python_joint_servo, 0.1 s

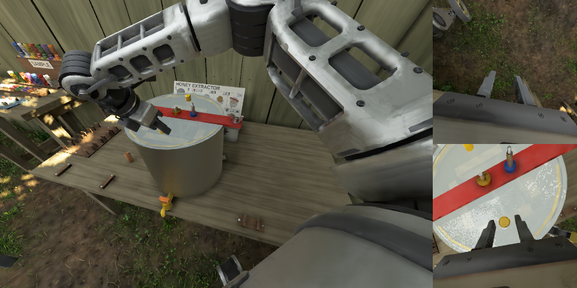R joints 115 2 -116 82 -85 90 -51, 499 -52 321, 28 -42 -86, -83 -55 0, 42. L joints 72 70 -92 88 -96 70 -16, 425 422 118, -1 0 -100, 59 81 0, 40. Torso joints 392. Base. Head -28 44. Camera 112 -39 589, 64 -34 -69, -47 -88 0
right.servo_j([2.002, 0.042, -2.017, 1.427, -1.483, 1.577, -0.884])
right.gripper.move(0.042)
left.servo_j([1.248, 1.218, -1.612, 1.543, -1.677, 1.230, -0.280])
left.gripper.move(0.040)
torso.move(0.392)
base.move(0.000, 0.000, 0.000)
head.move(-0.490, 0.767)

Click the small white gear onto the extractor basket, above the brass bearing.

right.servo_j([2.026, 0.046, -2.001, 1.420, -1.466, 1.599, -0.903])
